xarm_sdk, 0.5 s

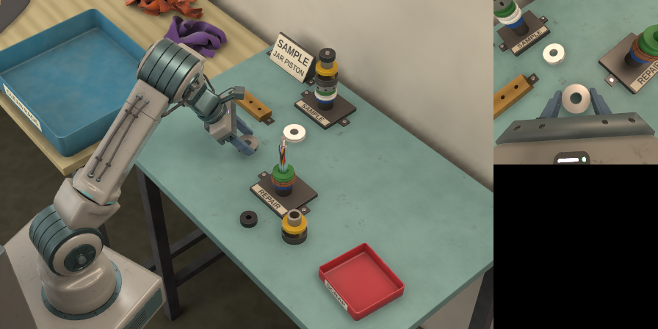R 605 -50 39, 35 -47 -81, -81 -58 -1, 54. Camera -535 -871 1455, 55 40 -73, 55 -83 -4
arm.set_servo_cartesian([604.7, -49.9, 39.1, -179.2, -35.5, -54.6])
arm.set_gripper_position(414)

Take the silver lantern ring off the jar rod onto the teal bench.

arm.set_servo_cartesian([604.5, -49.9, 21.6, -179.3, -35.5, -54.1])
arm.set_gripper_position(335)
